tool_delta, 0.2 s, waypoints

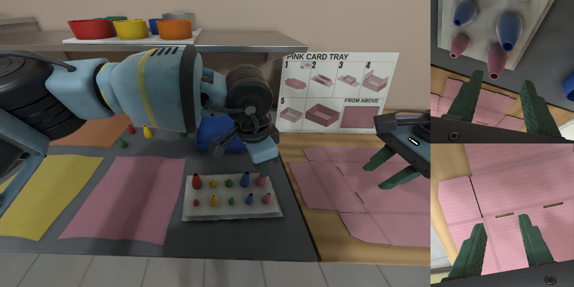R 375 281 185, -1 100 1, 2 -1 100, 38. L 119 298 231, 34 94 6, -16 0 99, 43. Base. Head 2 44. Camera 392, 0 70 72, 100 0 0

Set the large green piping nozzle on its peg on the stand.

R500500500 L513517492495500486500
